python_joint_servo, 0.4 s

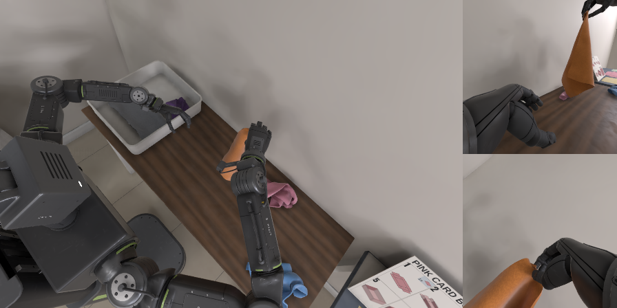R joints 106 62 -84 118 59 -37 47, 560 -135 1226, 56 34 -76, 65 39 65, 2, tips 13 35 102, 17 50 105, 4 50 105, -11 46 102, -24 47 92. L joints 63 68 -74 108 122 -29 -1, 500 153 975, -15 -70 -69, -90 38 -19, 50, tips 12 -8 105, 18 -70 106, 3 -71 105, -11 -71 102, -22 -70 93. Torso joints 709. Base. Camera 188 -304 1828, 40 24 -89, 70 -70 13
right.servo_j([1.855, 1.084, -1.470, 2.060, 1.034, -0.652, 0.816])
right.gripper.move(0.002)
right.move_thumb(0.013, 0.035, 0.102)
right.move_index(0.017, 0.050, 0.105)
right.move_middle(0.004, 0.050, 0.105)
right.move_ring(-0.011, 0.046, 0.102)
right.move_little(-0.024, 0.047, 0.092)
left.servo_j([1.094, 1.181, -1.300, 1.884, 2.127, -0.503, -0.011])
left.gripper.move(0.050)
left.move_thumb(0.012, -0.008, 0.105)
left.move_index(0.018, -0.070, 0.106)
left.move_middle(0.003, -0.071, 0.105)
left.move_ring(-0.011, -0.071, 0.102)
left.move_little(-0.022, -0.070, 0.093)
torso.move(0.709)
base.move(0.000, 0.000, 0.000)

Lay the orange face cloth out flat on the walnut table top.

right.servo_j([1.899, 1.033, -1.485, 1.916, 1.590, -0.657, 0.283])
right.gripper.move(0.000)
right.move_thumb(0.014, 0.043, 0.100)
right.move_index(0.017, 0.043, 0.102)
right.move_middle(0.004, 0.047, 0.103)
right.move_little(-0.023, 0.048, 0.092)
left.servo_j([1.028, 1.065, -1.221, 1.742, 2.328, -0.613, -0.093])
left.gripper.move(0.049)
left.move_thumb(0.012, -0.009, 0.105)
left.move_little(-0.023, -0.072, 0.092)
